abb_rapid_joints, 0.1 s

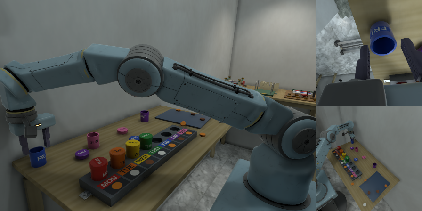R joints -40 64 -22 42 -8 91 -2, 649 383 59, 1 0 -100, 1 -100 0, 47. Torso joints 482. Base. Camera 73 586 343, 54 -79 -28, -82 -57 3
MoveAbsJ [-39.9,63.7,-21.5,42.0,-7.5,91.3,-2.2], vmax, fine, tool0;
g_MoveTo 46.9;
Set_torso [481.6];
Set_base [0.0,0.0,0.0];

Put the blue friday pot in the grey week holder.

MoveAbsJ [-40.0,64.4,-21.1,44.0,-6.3,87.9,-1.2], vmax, fine, tool0;
